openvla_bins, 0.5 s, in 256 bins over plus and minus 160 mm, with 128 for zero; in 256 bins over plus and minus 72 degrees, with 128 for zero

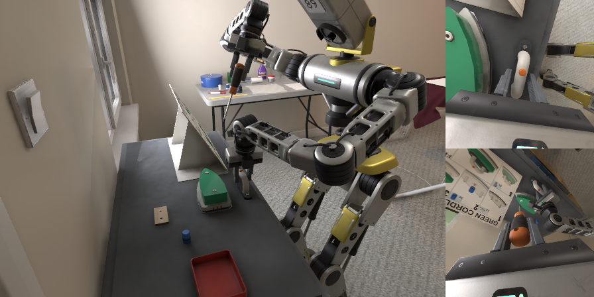R 49 -241 968, -28 94 19, 87 34 -36, 33. L 68 98 996, -1 79 62, 97 -14 20, 35. Base. Camera 574, -4 -90 -43

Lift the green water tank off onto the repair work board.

128 128 128 128 128 128 1 126 111 115 128 128 128 115 128 128 128
